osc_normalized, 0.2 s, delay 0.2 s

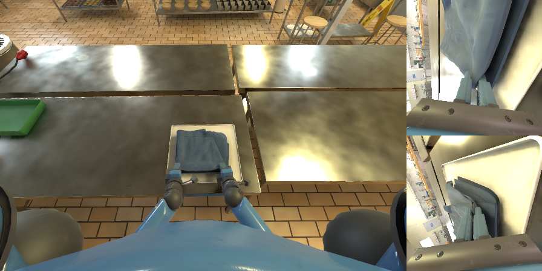R 422 -97 60, 81 10 -58, -57 -8 -82, 7. L 417 131 62, 82 6 -57, -57 -2 -82, 16. Base. Head 0 57. Camera 100 0 853, 54 0 -84, 0 -100 0

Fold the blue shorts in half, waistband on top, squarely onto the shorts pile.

[0.000, 0.000, 0.000, 0.000, 0.000, 0.000, 0.41, 0.000, 0.000, 0.000, 0.000, 0.000, 0.000, 0.41, 0.000, 0.000, 0.000, 0.000, 0.000]
